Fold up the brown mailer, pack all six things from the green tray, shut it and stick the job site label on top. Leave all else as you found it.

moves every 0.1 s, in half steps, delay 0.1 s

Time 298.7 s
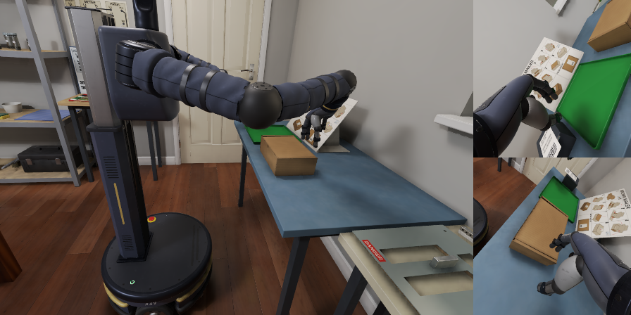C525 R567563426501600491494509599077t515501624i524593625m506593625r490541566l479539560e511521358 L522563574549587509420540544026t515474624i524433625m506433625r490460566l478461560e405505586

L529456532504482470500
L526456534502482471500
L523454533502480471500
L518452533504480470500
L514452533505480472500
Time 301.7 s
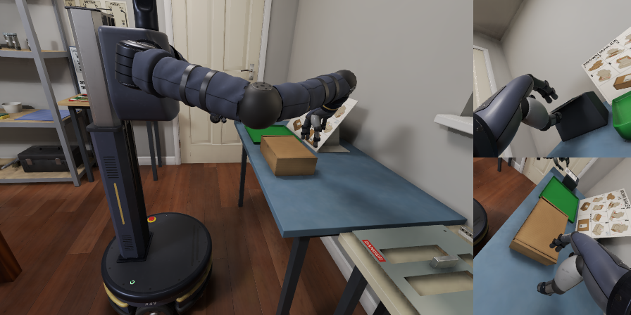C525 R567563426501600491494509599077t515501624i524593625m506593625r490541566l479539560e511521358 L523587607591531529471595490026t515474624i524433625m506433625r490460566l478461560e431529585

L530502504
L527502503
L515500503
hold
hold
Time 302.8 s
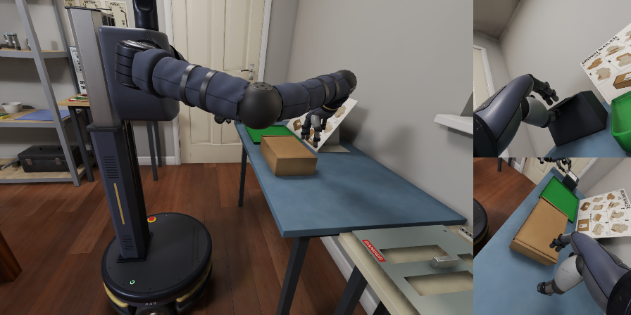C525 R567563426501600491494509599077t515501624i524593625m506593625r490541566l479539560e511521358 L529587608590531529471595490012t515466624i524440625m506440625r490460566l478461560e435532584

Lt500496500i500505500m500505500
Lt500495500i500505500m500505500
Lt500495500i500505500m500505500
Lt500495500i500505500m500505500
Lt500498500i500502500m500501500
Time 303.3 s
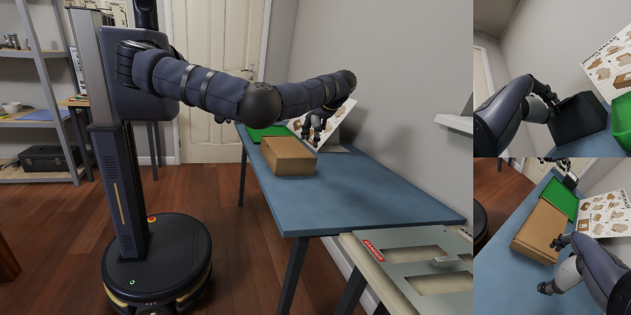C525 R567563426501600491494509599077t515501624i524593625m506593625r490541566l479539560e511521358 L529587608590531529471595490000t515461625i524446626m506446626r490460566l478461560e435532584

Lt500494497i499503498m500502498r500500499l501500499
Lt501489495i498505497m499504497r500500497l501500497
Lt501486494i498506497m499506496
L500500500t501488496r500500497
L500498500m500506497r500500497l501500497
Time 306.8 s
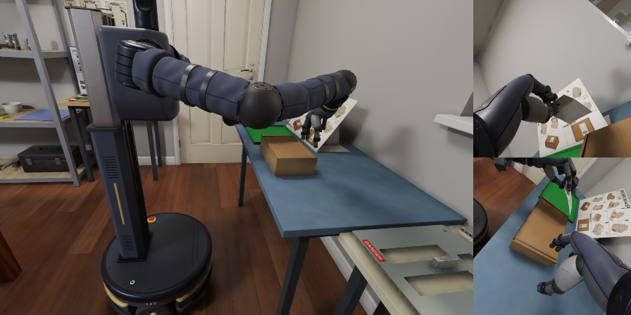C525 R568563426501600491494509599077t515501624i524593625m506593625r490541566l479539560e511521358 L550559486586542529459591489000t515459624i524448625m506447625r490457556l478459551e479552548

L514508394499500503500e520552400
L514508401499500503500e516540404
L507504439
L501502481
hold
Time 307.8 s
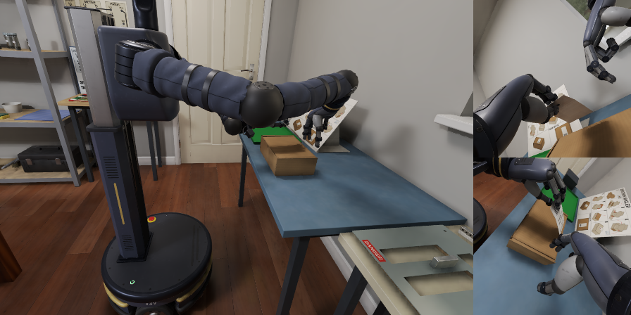C525 R570563428501599490494510599077t515501624i524593625m506593625r490541566l479539560e512521361 L552562466585545529457589488000t515459624i524449625m506447625r490457556l478459551e482561529

R528510539493500499500e521486555 L497524504498500505500
R514516533 L494526501498500505500
R501520531 L490526499499500507500
R492524532 L487524498499500507500
R491524533 L487524498499500507500
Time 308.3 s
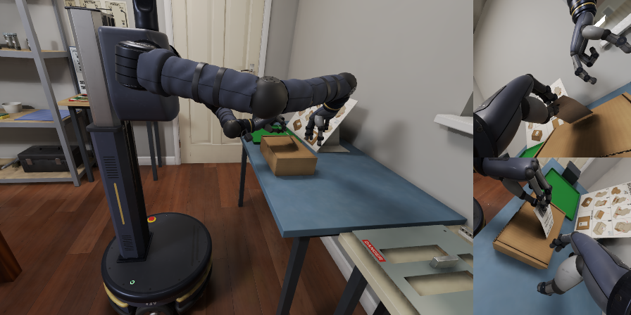C525 R575567437501599486494514599077t515501624i524593625m506593625r490541566l479539560e516520373 L551569467582550528452587488000t515459624i524449625m506447625r490457556l478459551e480563529

R489522534 L490526499499500510500
R489520534 L490524499499500510500
R487516535 L490522499499500510500
R485514536 L492520498499500510500
R488514536 L493516499499500510500e485514494
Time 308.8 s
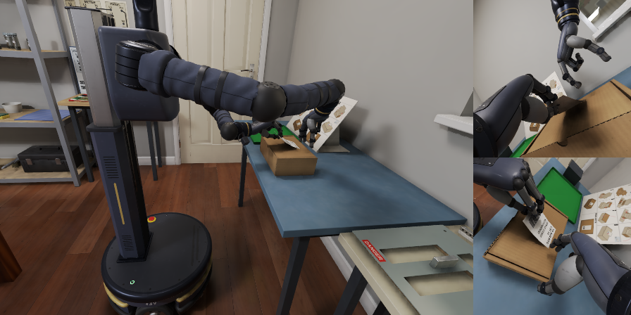C525 R572573447501599486494514599077t515501624i524593625m506593625r490541566l479539560e517523378 L548576466577557528444582487000t515459624i524449625m506447625r490457556l478459551e478566529

R488514536 L495514498499500510500e481518495
R488514536 L496512500499500507500
R488514536 L497510499498500505500
R490518531 L498508501
R494522522 L500504500499500503500
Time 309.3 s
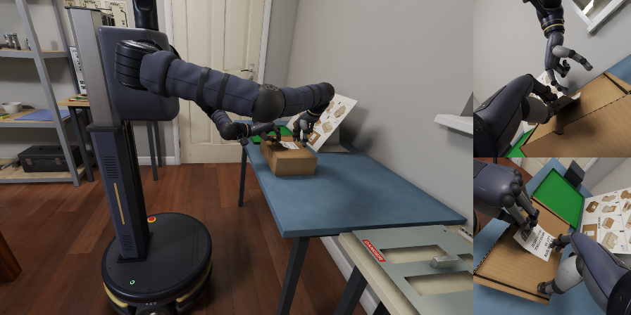C525 R569577457501599486494514599077t515501624i524593625m506593625r490541566l479539560e518525383 L547580466573563527438577486000t515459624i524449625m506447625r490457556l478459551e475569528

R497524511 L500502500
R499524503
R500516500
hold
Rm500500501
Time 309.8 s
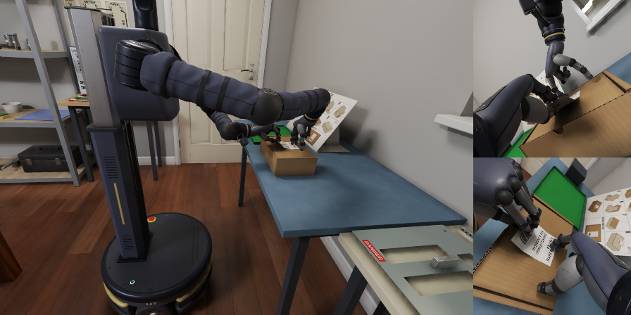C525 R568582459501599486494514599077t515501624i524593625m506593625r490541566l479539560e517528386 L546580466572564527438577485000t515459624i524449625m506447625r490457556l478459551e474569528

Ri499500500
Lt502490497i498504498m500504498
Rm500501501 Lt501497499i499501499m500501499
Lt500501500i500499500m500499500
Lt500502500i501498500m500498500
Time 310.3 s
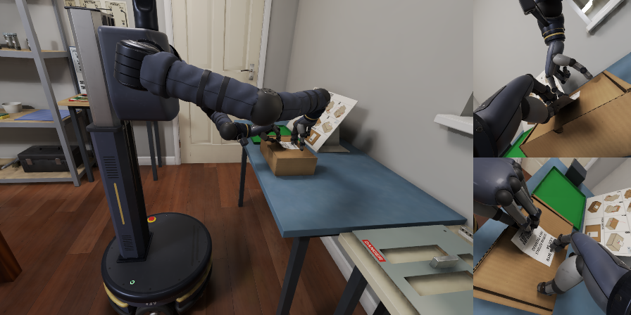C525 R568582459501599487494513599077t515501624i523593625m506592625r490541566l479539560e517528386 L546580466572564527438577485000t515460624i523448625m506447625r490457556l478459551e474569528

Rm500502501 Lt500504500i501497500m500497500
Lt500504500i500496500m500496500
Lt500504500
Lt500503500i500498500
Lm500499500
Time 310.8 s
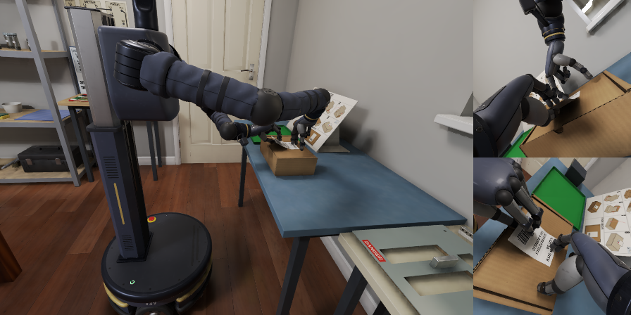C525 R568582459501599487494513599077t515501624i523593625m506592626r490541566l479539560e517528386 L546580466572564527438577485007t514465624i524444625m506442625r490457556l478459551e474569528

Rm500503500
L497500499
L483500498
R499504498 L469500494
L462496494e480518497
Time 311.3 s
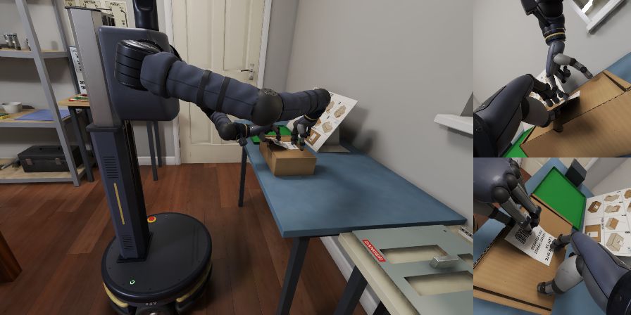C525 R568582459501599487494513599077t515501624i523593625m507593625r490541566l479539560e517528386 L544580466572564527438577485008t515466624i524443625m506442625r490457556l478459551e474570528

R499500498 L460494494e471524493
R496492497 L456490495501500497500e467526493
R489484497 L452484492502500495500e460530490
R472482495m500499500e498488471 L453478494502498492500t500499500e457532487
R458488494e495492462 L458474494501498490500e458528487
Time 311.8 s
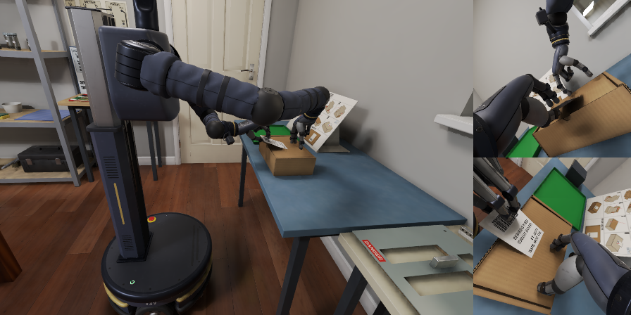C525 R566580458501599486494514599078t515501624i523593625m506595626r490541566l479539560e517527384 L532577464574562527440578486008t515466624i524443625m506442625r490457556l478459551e466576527

R462500494m500498500 L465474494500500488500e462524489
R475512496 L470474496502500487500e466520489
R488520500 L472474495501500490500e477512492
R496518500 L475476496502500492500
R487498498 L485486497
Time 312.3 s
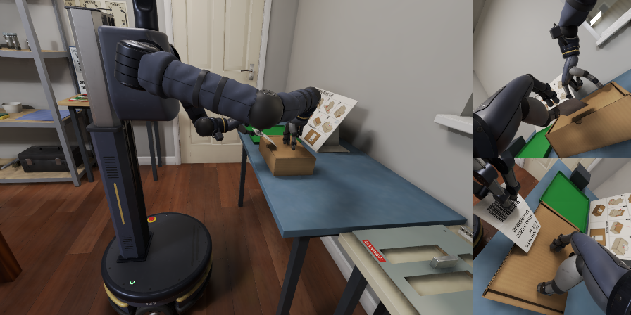C525 R559582457501599486494514599077t515501624i523593625m506593626r490541566l479539560e516528377 L524569463579554528448584487007t515465624i524443625m506442625r490457556l478459551e456582524

R474480494
R459482493
R453498494 L500500500t500500499
R468514495
R487522498
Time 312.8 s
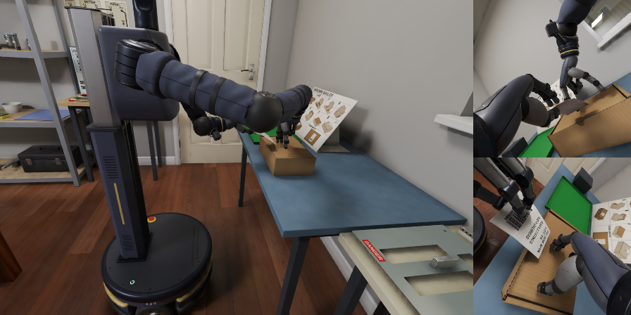C525 R550580456502599486494514599077t515501624i523593625m506593625r490541566l479539560e514528371 L522568462580553528449585487007t515464623i524443625m506442625r490457556l478459551e456582523

R498516501
hold
Lt500500501
Rm500501500
hold
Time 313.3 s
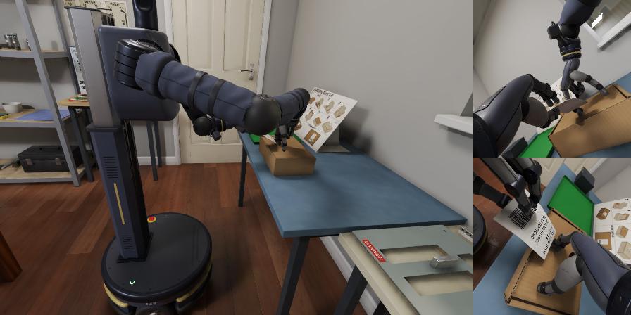C525 R549582456501599486494514599077t515501624i523593625m506592625r490541566l479539560e514529371 L522568462580553528449585487007t515465623i524443625m506442625r490457556l478459551e456582523

R500502500
hold
R500500500m500502500 Lt500504500i500494500m500495500r500501502l500501501
R499482498 Lt500515500i500485500m500487500r501503503l501503503
R501462493 L500496500t500522500i500483501m500484500r500502506l501502505
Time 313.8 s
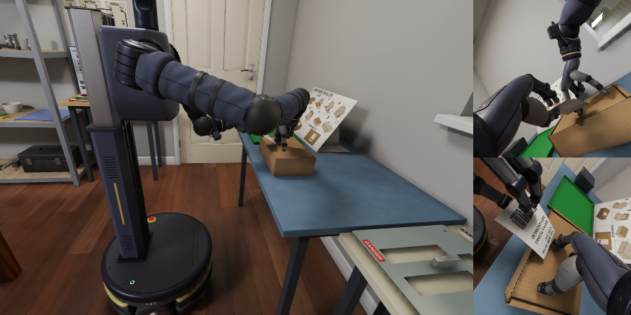C525 R549581456501599486494514599077t515501624i523593625m506593625r490541566l479539560e514529370 L522568462580553528449585487016t515469624i524438625m506437625r490459557l478460552e456582523

R502450474m500500501 L496486500t500521500i500487501r500501504
R499450453m500499500e493470458 L490478499t500515499r500500503
R498450435 L489470497t500509499r500500502l500499503
R499450423 L489466497t500504499r500500502l500500504
R499450420 L487464498t501500500r500500502l500500503
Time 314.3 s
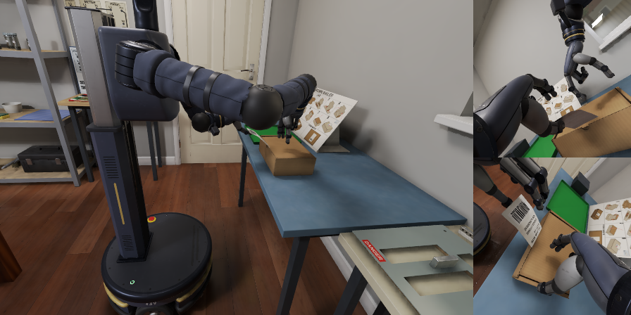C525 R549567442501599486494514599077t515501624i523593625m506593625r490541566l479539560e511522359 L520562462580553528449585487052t515492623i524425626m506425625r490460563l478460558e457582522

R499452420 L487464498t500497501r500500502e496504484
R500452422 L488464500t500495501r500500502e484510479
R499456428 L488466500t500494501r500500502
R500472454 L493478499t500494501
R500490484 Lt500494500
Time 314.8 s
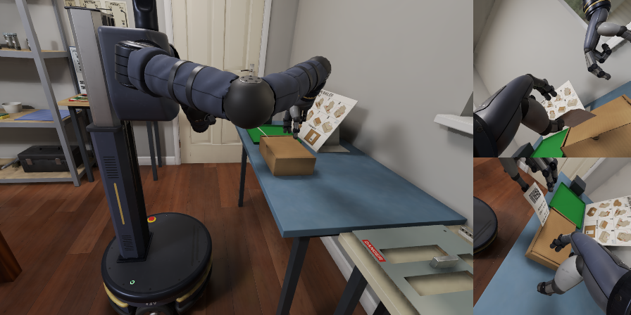C525 R549556424502599486494514599077t515501624i523593625m506593625r490541566l479539560e505518347 L517553462580553528448585487046t515487624i524425626m506425625r490460566l478461559e456584518

hold
Lt500497500
Lt500498500
hold
hold
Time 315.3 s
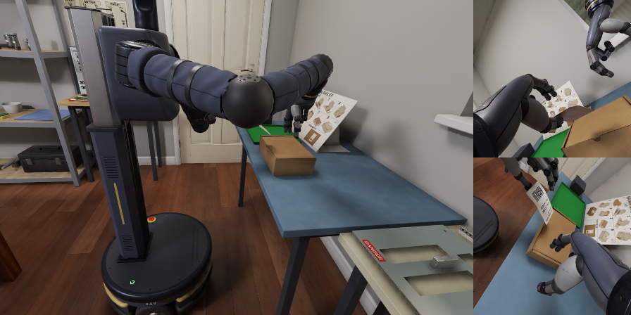C525 R549556423501599486494514599077t515501624i523593625m506593625r490541566l479539560e504517346 L517553462580553528449585487041t515481624i524425626m506425625r490460566l478461559e456583518

hold
hold
Lt499500500
R509502504 L510502501t499501500
R529510511 L541508507
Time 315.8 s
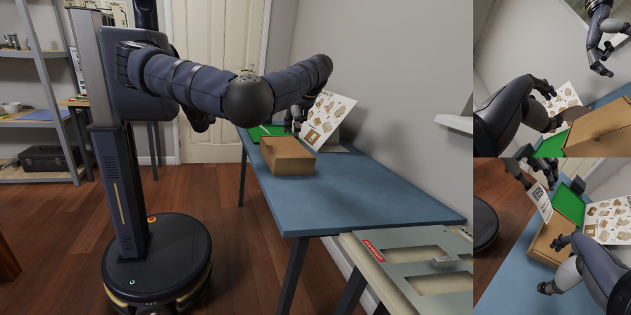C525 R550556423501599486494514599077t515501624i523593625m506593625r490541566l479539560e504517347 L518553462580553528449585487041t515481624i524425626m506425625r490460566l478461559e456583518

R548516517 L566512512
R555518520 L574514514t500501500
R555516520e523498542 L573514512
R552514519 L572512510
R552514519 L570514511
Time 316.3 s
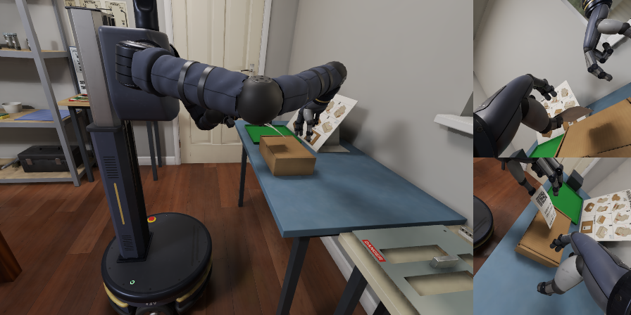C525 R564560428501599486494514599077t515501624i523593625m506593625r490541566l479539560e511518358 L538557465580553529449585487042t515482624i524425626m506425625r490460566l478461559e462580521

R549520523 L571518513e526484511
R544522526 L564520513e524484507
R527522528 L543522508499500498500e512492505
R512520530 L523526504t501501500
R500520530 L510528501
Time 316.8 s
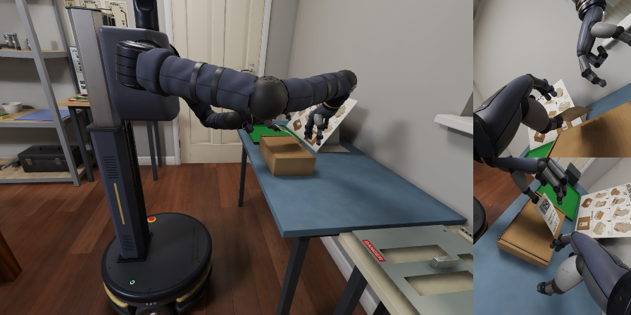C525 R573565435500599486494514599077t515501624i523593625m506593625r490541566l479539560e515519369 L552562467580553529449585487042t515482624i524425626m506425625r490460566l478461559e466577522

R496520530 L504528500
R494520531 L502524499499500503500
R496518530 L498520501
R494516531 L496516500499500503500
R493514529 L496514500500500504500
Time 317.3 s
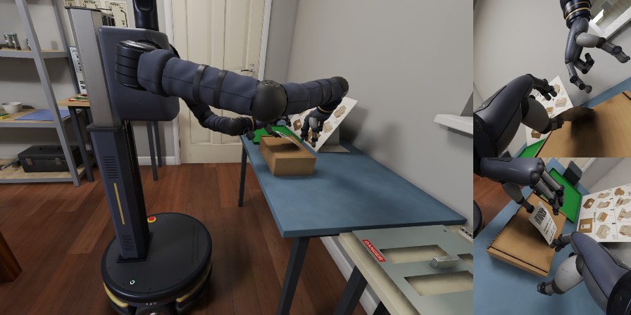C525 R572571444501599486494514599077t515501624i523593625m506593625r490541566l479539560e517522376 L552569468579554529448584486043t515483624i524425626m506425625r490460566l478461559e464578522

R493514529 L496512497500500504500t500499500
R493514529 L496512497498500505500
R494512531e502500517 L496512500498500505500
R492512532e503498519 L496512500500500504500
R492510532 L496512502500500504500t499500500
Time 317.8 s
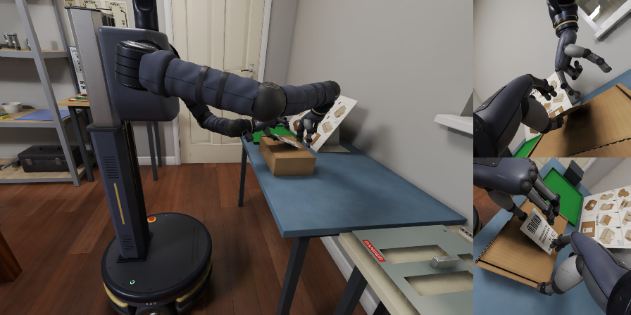C525 R571574451501599486494514599077t515501624i523593625m506593625r490541566l479539560e517523380 L551573467577557528444582486042t515482624i524425626m506425625r490460566l478461559e463579522

R492510532 L497512499498500505500
R494510531 L497512499498500505500
R496510525 L497510499498500505500
R496506514
hold
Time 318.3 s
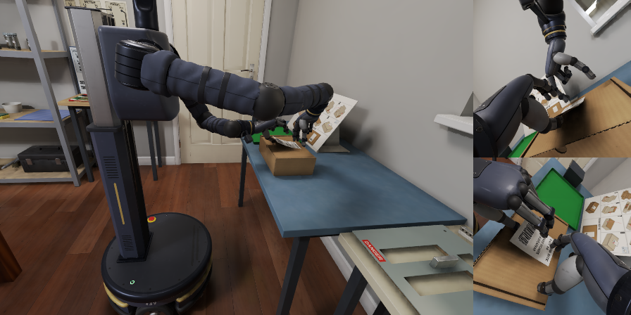C525 R569577459501599486494514599077t515501624i523593625m506593625r490541566l479539560e518524386 L550576467574561528440579485042t515482624i524425626m506425625r490460566l478461559e462579521

hold
hold
hold
hold
L500498500
hold
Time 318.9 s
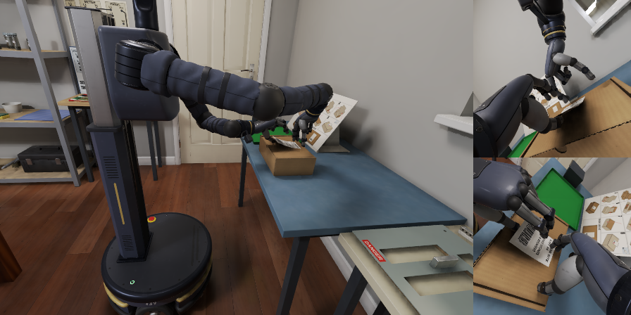C525 R569577459501599486494514599077t515501624i523593625m506593625r490541566l479539560e518525386 L550576467574561528440579485042t515482624i524425626m506425625r490460566l478461559e462580521

hold
R496508497 Lt501500500
R493518495
R493520495
R495516496
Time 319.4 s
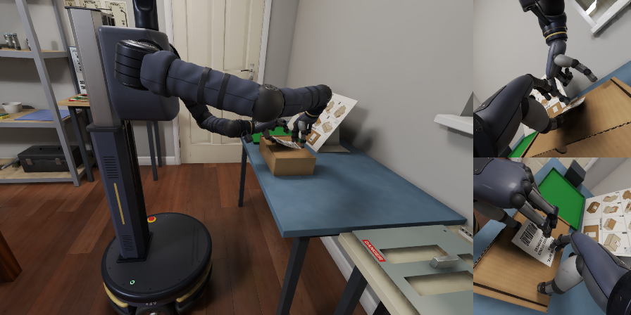C525 R568580458501599486494514599077t515501624i523593625m506593625r490541566l479539560e517526385 L550576467574561528440579485042t515482624i524425626m506425625r490460566l478461559e462579521

R499514498
R500514500
Lt499500500
hold
Ri501501500m499502501
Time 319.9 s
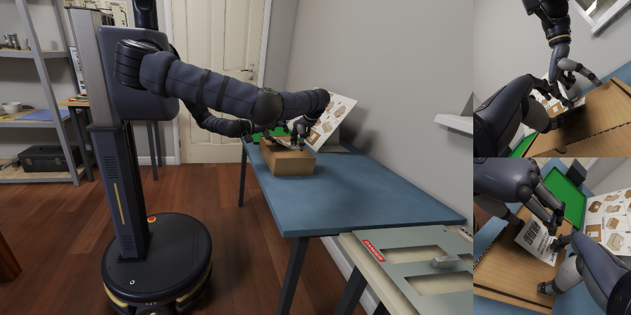C525 R568582458501599487494513599076t515501624i523592626m507592624r490541566l479539560e517527384 L550576467574561528441579485042t516482624i524425626m506425625r490460566l478461559e462579521

hold
hold
L488500500
Rm499503501 L476500497
Rm499503502 L468498495t498500499
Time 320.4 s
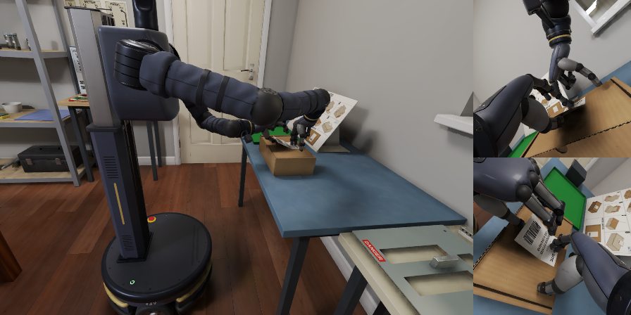C525 R568582458501599487494513599076t515501624i524593626m506592625r490541566l479539560e517528384 L550576467574561528441579485042t516482625i524425626m506425625r490460566l478461559e462580521

L467500493e491504505
Rm500503502 L472502495t500499500e493504504
L475500496
Rm500504501 L465498494502500499500
L455494493
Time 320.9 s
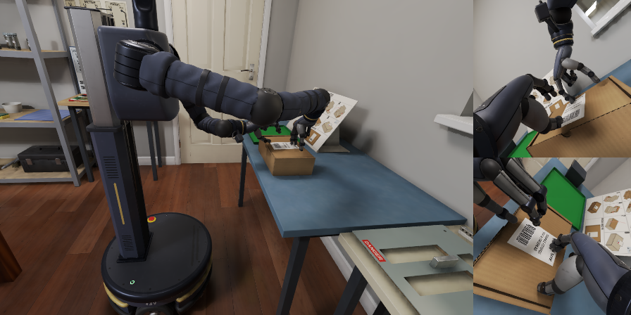C525 R568582458501599487494513599077t515501624i524593626m507592626r490541566l479539560e517528384 L541575466574561527441579485041t515481624i524425626m506425625r490460566l478461559e458581522

L450486493500500496500
Rm499505500 L450476493501500493500
L450470493502500495500
L452466492502500495500e493504495
L472478495502498495500
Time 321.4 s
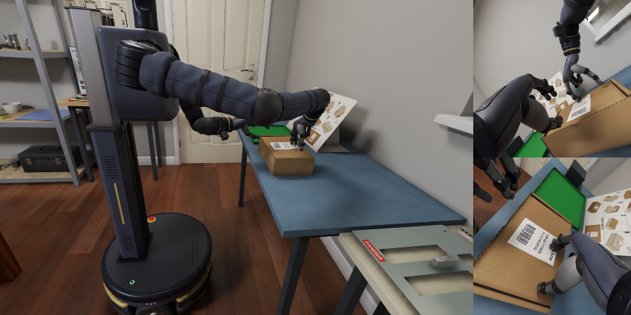C525 R567582458501599487494513599077t515501624i524593626m506592625r490541566l479539560e517528384 L526569464577557528444582486041t515481624i524425626m506425625r490460566l478461559e453584522

L493492499
L503500501500500500500
L503502501
R500508500
R496496497m499505501
R489484497m500505501
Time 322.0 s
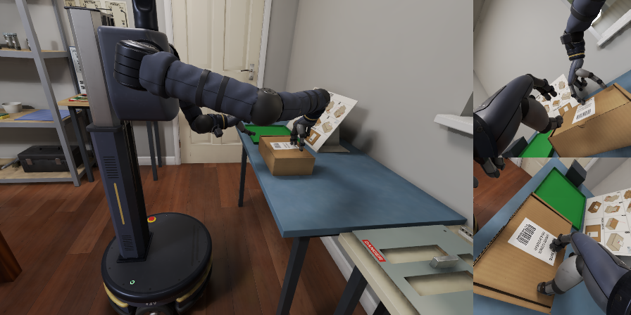C525 R567582458501599487494513599077t515501624i524593626m506593625r490541566l479539560e517528384 L524567463578555528446583486041t515481624i524425626m506425625r490460566l478461559e453584522

R473484497m500502500
R459490493m501497499
R458502491m501496499e494496464
R467510493
R480518497
